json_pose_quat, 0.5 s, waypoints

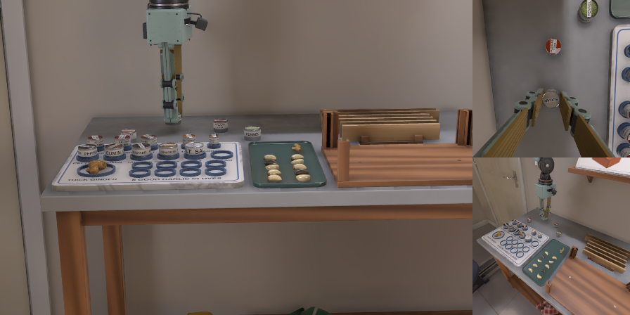R 749 -619 52, 0 0 -100, -98 17 0, 37. Camera -1025 -741 472, 96 -1 -29, -2 -100 -1
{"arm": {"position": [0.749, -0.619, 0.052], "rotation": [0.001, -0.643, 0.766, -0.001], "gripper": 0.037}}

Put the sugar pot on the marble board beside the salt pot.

{"arm": {"position": [0.696, -0.644, 0.088], "gripper": 0.035}}
